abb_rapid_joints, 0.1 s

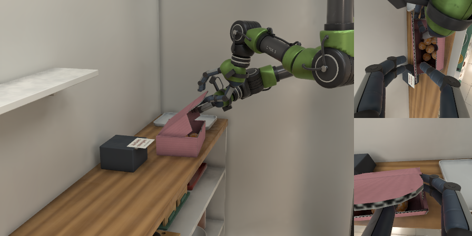R joints -14 -18 91 78 -31 19, 501 -83 108, 89 5 -45, 6 -100 1, 0, tips 0 8 138, 12 21 145, -12 22 146. L joints -40 -13 119 -5 -98 30, 430 12 200, 75 -12 -65, -64 10 -76, 28, tips 0 23 145, 12 -22 146, -12 -22 146. Torso joints 832. Base. Camera 124 1448 534, 26 -92 -28, -96 -27 -1
T_ROB_R: MoveAbsJ [-14.1,-18.5,91.3,78.4,-30.7,18.8], vmax, fine, tool0;
T_ROB_R: g_MoveTo 0.0;
T_ROB_R: Set_thumb [0.0,8.3,138.0];
T_ROB_R: Set_index [11.5,21.3,145.3];
T_ROB_R: Set_middle [-11.5,22.5,145.7];
T_ROB_L: MoveAbsJ [-39.7,-12.5,118.6,-4.9,-97.6,29.5], vmax, fine, tool0;
T_ROB_L: g_MoveTo 28.0;
T_ROB_L: Set_thumb [0.0,23.0,145.4];
T_ROB_L: Set_index [11.5,-22.0,146.2];
T_ROB_L: Set_middle [-11.5,-22.1,146.4];
Set_torso [832.1];
Set_base [0.0,0.0,0.0];

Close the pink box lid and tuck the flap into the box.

T_ROB_R: MoveAbsJ [-13.8,-18.4,91.1,78.1,-31.3,19.3], vmax, fine, tool0;
T_ROB_R: Set_thumb [0.0,27.0,122.4];
T_ROB_R: Set_index [11.5,1.0,139.1];
T_ROB_R: Set_middle [-11.5,4.2,137.8];
T_ROB_L: MoveAbsJ [-39.7,-12.5,118.7,-4.8,-97.7,29.6], vmax, fine, tool0;
T_ROB_L: g_MoveTo 27.7;
T_ROB_L: Set_thumb [0.0,22.9,145.5];
T_ROB_L: Set_index [11.5,-21.9,146.3];
T_ROB_L: Set_middle [-11.5,-21.6,146.4];
Set_base [0.1,-0.1,0.0];
